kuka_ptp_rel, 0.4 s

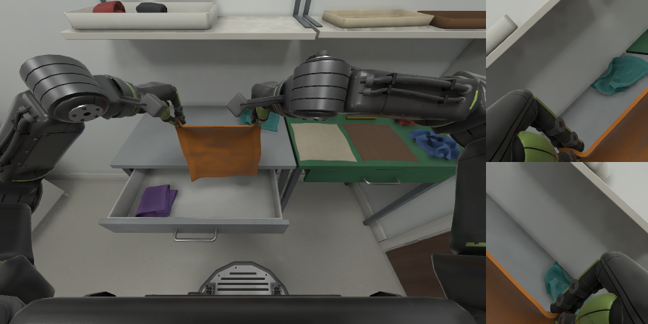R joints 103 36 -81 127 55 -83 77, 457 -37 1026, 31 9 -95, 91 26 32, 0, tips 13 40 125, 24 49 125, 6 52 126, -10 43 56, -22 42 51. L joints 66 50 -37 132 56 -91 46, 459 171 1023, 30 -9 -95, -91 27 -31, 0, tips 14 -39 125, 24 -48 125, 6 -51 126, -10 -43 56, -22 -42 51. Torso joints 315. Base. Head 0 50. Camera 99 1 1280, 64 0 -77, 0 -100 0

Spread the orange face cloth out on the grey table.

R: PTP_REL {A1 0.09, A2 -0.50, A3 -0.07, A4 -0.22, A5 -0.02, A6 -0.23, A7 0.14}
L: PTP_REL {A1 -0.34, A2 0.47, A3 0.32, A4 0.02, A5 0.24, A6 0.42, A7 -0.19}
L: GRIP(0.5)
SET_base({forward 1.3, left 32.9, turn_left 0.00})
